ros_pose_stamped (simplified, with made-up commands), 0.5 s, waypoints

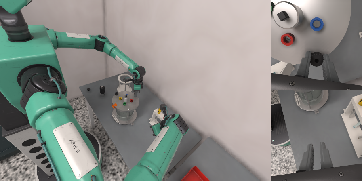R 489 -436 274, 4 50 -86, 100 -8 0, 13. L 595 -102 194, 0 0 -100, 55 84 0, 24. Base. Camera 132 -666 895, 47 57 -67, 83 -54 12
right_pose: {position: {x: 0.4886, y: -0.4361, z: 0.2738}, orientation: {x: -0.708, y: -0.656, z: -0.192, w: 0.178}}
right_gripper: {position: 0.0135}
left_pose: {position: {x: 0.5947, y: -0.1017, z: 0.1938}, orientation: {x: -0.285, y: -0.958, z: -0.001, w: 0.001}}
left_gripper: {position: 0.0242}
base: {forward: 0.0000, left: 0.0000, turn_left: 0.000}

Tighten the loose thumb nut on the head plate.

right_pose: {position: {x: 0.4888, y: -0.4359, z: 0.2738}, orientation: {x: -0.708, y: -0.656, z: -0.191, w: 0.178}}
left_pose: {position: {x: 0.5955, y: -0.1003, z: 0.1936}, orientation: {x: -0.418, y: -0.908, z: -0.006, w: 0.002}}
left_gripper: {position: 0.0399}
